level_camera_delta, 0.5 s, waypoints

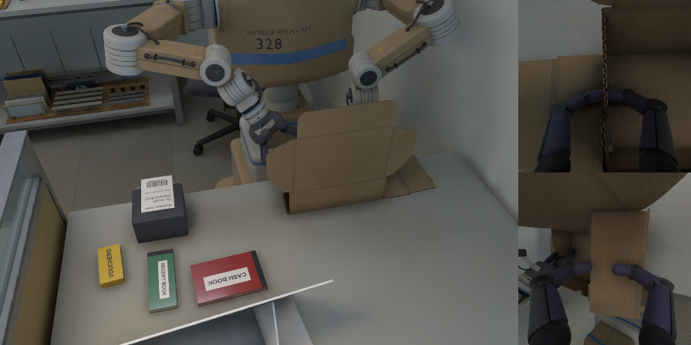R 73 730 837, 58 78 -23, -81 56 -18, 27, tips 0 -26 131, 0 18 128. L 288 828 863, 12 80 -58, -98 0 -20, 0, tips 0 9 129, 0 -5 130. Base. Camera 832, -1 67 74, 100 2 0

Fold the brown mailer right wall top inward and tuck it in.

R481535490494502516507t500502499i500510505 L499504500499500500500t500483487i500527477 B500500500
